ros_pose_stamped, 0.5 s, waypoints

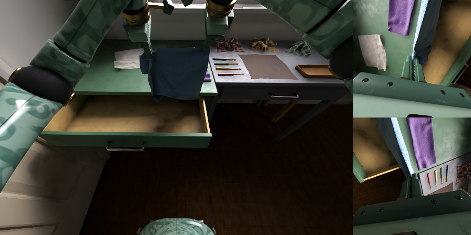R 689 -105 1003, 40 2 -92, 92 -2 40, 2. L 688 101 985, 39 -3 -92, -92 -1 -39, 4. Base. Head 0 52. Camera 222 0 1194, 61 0 -79, 0 -100 0
right_pose: {position: {x: 0.6892, y: -0.1053, z: 1.0026}, orientation: {x: 0.697, y: 0.687, z: 0.152, w: 0.137}}
right_gripper: {position: 0.0024}
left_pose: {position: {x: 0.6876, y: 0.1005, z: 0.9850}, orientation: {x: -0.693, y: 0.692, z: -0.152, w: 0.132}}
left_gripper: {position: 0.0041}
base: {forward: 0.0000, left: 0.0000, turn_left: 0.000}
head: {pan: 0.000, tilt: 0.908}

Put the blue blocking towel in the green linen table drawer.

right_pose: {position: {x: 0.6868, y: -0.1062, z: 0.9444}, orientation: {x: 0.701, y: 0.690, z: 0.135, w: 0.120}}
right_gripper: {position: 0.0000}
left_pose: {position: {x: 0.6855, y: 0.1003, z: 0.9272}, orientation: {x: -0.697, y: 0.695, z: -0.134, w: 0.115}}
left_gripper: {position: 0.0065}
